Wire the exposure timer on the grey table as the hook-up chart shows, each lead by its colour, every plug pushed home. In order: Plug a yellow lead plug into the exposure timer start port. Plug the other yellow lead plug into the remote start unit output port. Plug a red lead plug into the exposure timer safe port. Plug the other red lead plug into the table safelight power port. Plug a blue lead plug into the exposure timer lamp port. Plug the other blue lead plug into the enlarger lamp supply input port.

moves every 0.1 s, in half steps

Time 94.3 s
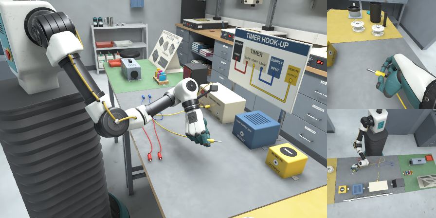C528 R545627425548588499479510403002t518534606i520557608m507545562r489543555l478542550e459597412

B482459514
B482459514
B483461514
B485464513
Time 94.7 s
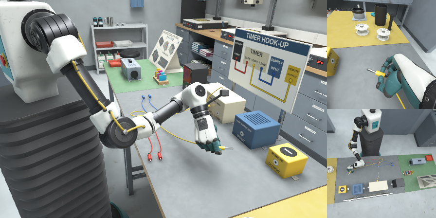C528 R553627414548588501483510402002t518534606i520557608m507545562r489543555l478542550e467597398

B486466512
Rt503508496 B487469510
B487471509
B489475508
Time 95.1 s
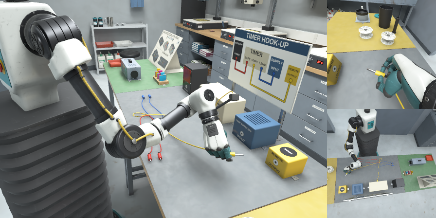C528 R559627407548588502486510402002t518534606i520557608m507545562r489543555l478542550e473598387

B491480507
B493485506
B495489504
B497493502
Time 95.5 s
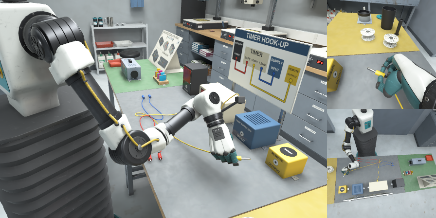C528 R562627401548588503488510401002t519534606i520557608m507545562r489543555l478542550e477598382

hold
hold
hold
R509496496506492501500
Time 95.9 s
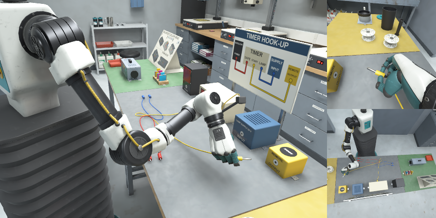C528 R563626401548588503488510401002t519534606i520557608m507545562r489543555l478542550e478598381

R523496489514484503500
R536500486519476505500t502510496i501489494
R542508489521474505500t502512494i502487492
R542514496523472508500t502514493i502486491
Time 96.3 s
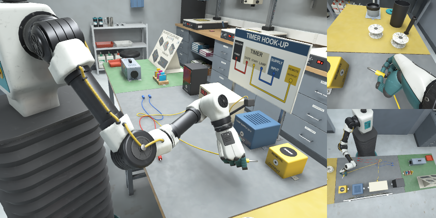C528 R569628400544588519501521402002t519534606i518557608m507545562r489543555l478542550e481592371

R543516500523472508500t502516491i503484490
R544516504523470508500t502518490i504483488
R546518507523472508500t503520488i504481486
R543516508520472509500
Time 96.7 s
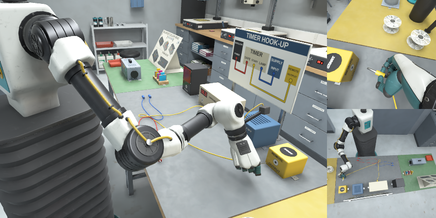C528 R578632401533585540518536409001t519535605i519557608m507545562r489543555l478542550e486585364

R541514508519474509500t503521488i504480486
R531510507515480506500i505480486
R521506505512486503500
hold
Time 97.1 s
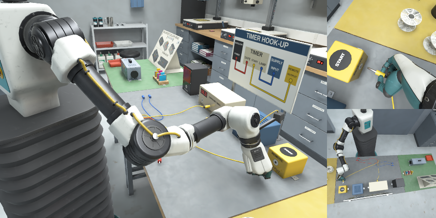C528 R584635403523581554529547417001t519535606i518557608m507545562r489543555l478542550e490582366

Rt502517491i504483489
Rt502513494i503486492m500501499r500501499l500500499
Rt501509496i502489494
hold
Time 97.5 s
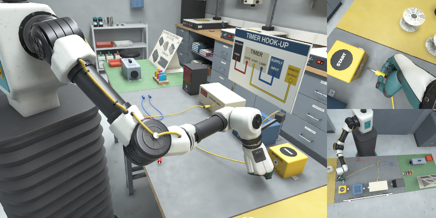C528 R585635403522581555530548417002t519534606i518557608m507546562r490544555l478542550e490582366

Rm500500501r500499501l501500501
hold
R498498500
hold
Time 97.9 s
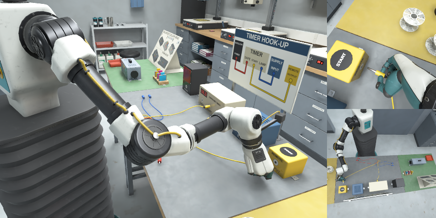C528 R585635403522581554530548417002t519534606i518557608m507546562r490543556l478542551e490582366

hold
hold
R505498503500492498500
R515498506501486496500
R515498506501486496500
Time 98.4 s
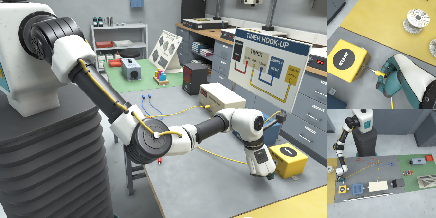C528 R587635403520580556535548419002t519534606i518557608m507546562r490543556l478542551e491582367

R511498507
hold
R501496502
R498494500500500498500
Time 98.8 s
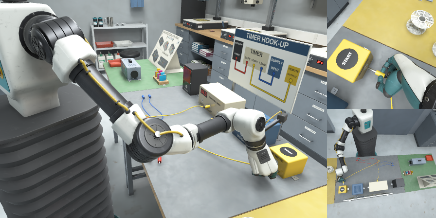C528 R588635404519580557537547420002t519534606i519557608m507546562r490543556l478542551e491582369

hold
hold
hold
hold
R501496502
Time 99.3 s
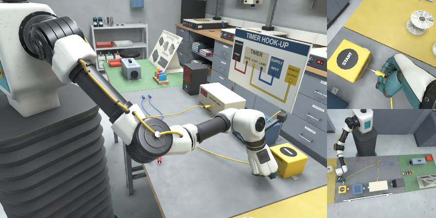C528 R588635404520580557537548420002t519534606i519557608m507546562r490543556l478542551e491582368

R507496504
R513494507
R514492510
R516494510
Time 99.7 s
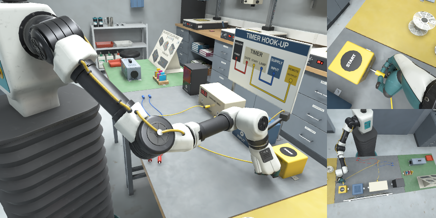C528 R590635405520580557537548420002t519534606i518557608m507546562r490543556l478542551e493582372

R516494510
R518494510
R518492510t502512495i503487492
R516496510500502500500t502514493i503485490
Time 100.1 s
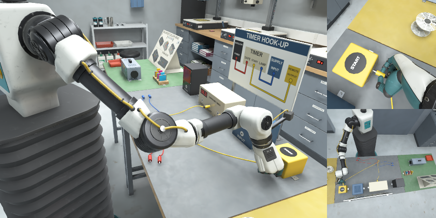C528 R593635406520580557536548420002t518534606i518557608m507546562r490543556l478542551e495582377

R516494510t502516492i504483489
R516492512500504498500t503518490i504482487
R517492514t504520489i505480486
R521492515500504498500t505521488i505479484
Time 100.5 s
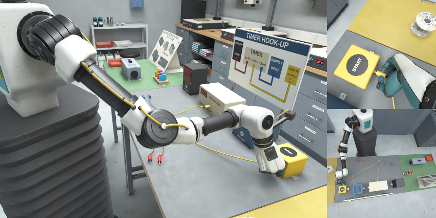C528 R595635406521580556534548419002t517535605i518557608m507546562r490543556l478542551e496582381

R519494515
R515492514500502498500
R513492513500502498500t504521488i505480486
hold
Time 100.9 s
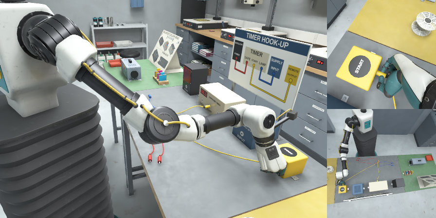C528 R597635407522580555532548418001t516535605i518557608m507546562r490543556l478542551e497581385

hold
hold
R507494506500496498500t502511495i502488494
R501496502500492498500t501500500i500499500
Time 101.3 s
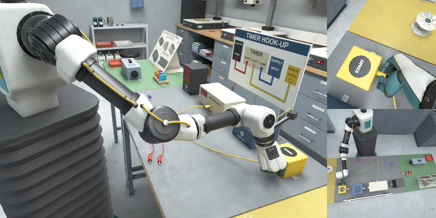C528 R597635407522580556533547418002t516535605i518557608m507546562r490543556l478542551e498581385

R498496500500492498500t500498501i500502500
R496498499500492500500t500496500i499504499
R494500499t500492499i499509499m500499503r500499502l500499501
R491496496500496500500t501490500i499509499m500498507r500500504l501497503
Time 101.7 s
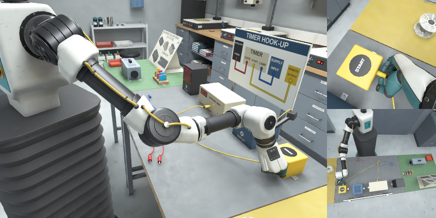C528 R596636407520580557537548420011t516528605i518565608m507545564r490542557l478541551e497581382

R482482488500500498500t501494501i499505500m500498507r500499504l500499504
R471470476499502498500t501500501i500501500m500499507r500498506l500499503
R457462473496508493500m500500505r500498505l501499506
R448460475493516488500r500500503
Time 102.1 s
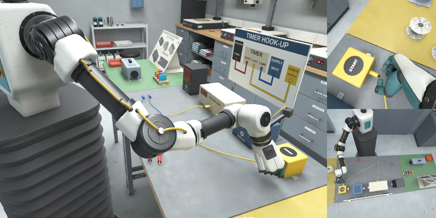C528 R591630403525580554535545418014t517526606i517567607m507543573r490540564l479539557e493581371

R439462481490524483500r500500502
R433466488488528481500m500500501r500500502
R430470491487530478500
R432474492485530478500
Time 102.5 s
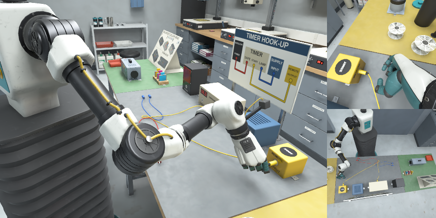C528 R579624399545580541524533409014t517527606i517567607m507543574r490541566l479539559e486579356

R432478492484530480500
R434482492484528482500
R448486494487522487500
R464492497490516489500
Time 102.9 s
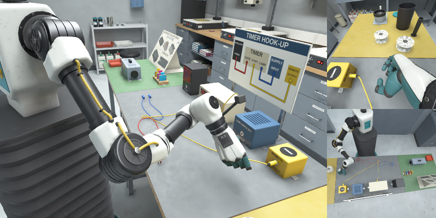C528 R568621397559577524511522403014t517527606i517567607m507543574r490541566l479539559e479585355

R482496500493510494500
hold
hold
hold
R500496502
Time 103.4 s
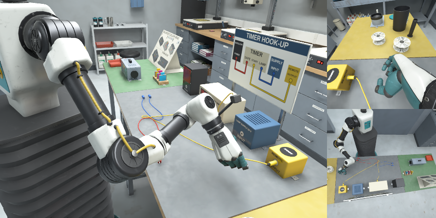C528 R566621396561576521509519402014t517527606i517567607m507543574r490541566l479539559e476588358

hold
R501494502
hold
hold
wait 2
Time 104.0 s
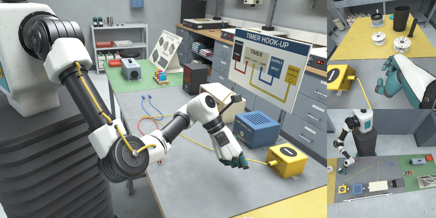C528 R567621397561576521509519402014t517527606i517567607m507543574r490541566l479539559e477588358

B501504497
B502512492
B504522487
B505531482
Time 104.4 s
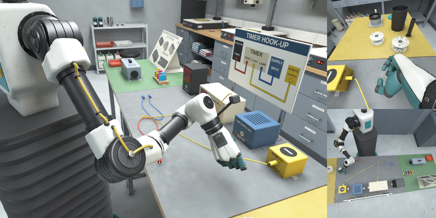C528 R564621396561577520507520402014t517527606i517567607m507543574r490541566l479539559e473588360

B507540476
B509547471
B511554466
B512560463
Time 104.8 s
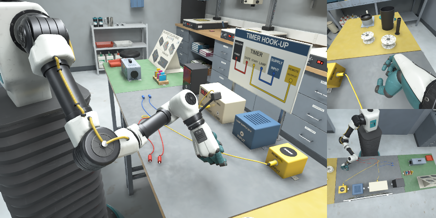C528 R549620399563576514499520402014t517527606i517567607m507543574r490541566l479539559e456589370

B513565460
B513568459
B514571457
B514571456
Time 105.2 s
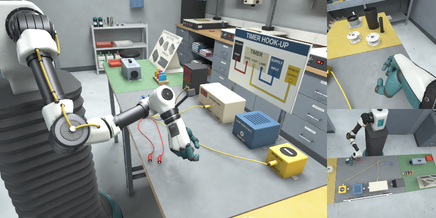C528 R528621405564576507487520403014t517527606i517567607m507543574r490541566l479539559e432588387

B515571456
B515571456
B514568458
B513564461
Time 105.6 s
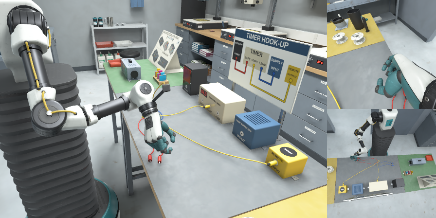C528 R508621413565576499475519405014t517527606i517567607m507543574r490541566l479539559e410588407

B512560463
R500498502 B510553467
B508547471
B507538477
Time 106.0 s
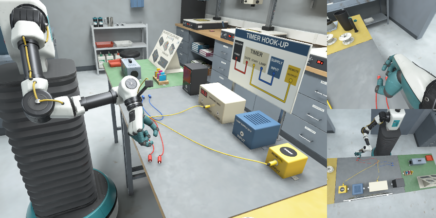C528 R492620422564576492466519408014t517527606i517567607m507543574r490541566l479539559e395588425

B506530481
B504520487
B502512493
hold
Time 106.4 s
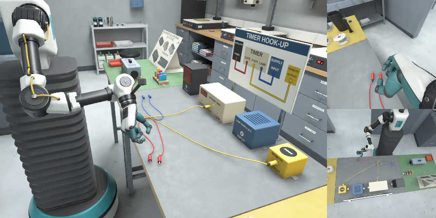C528 R487621425564576490462519409014t517527606i517567607m507543574r490541566l479539559e389588433

hold
hold
hold
hold
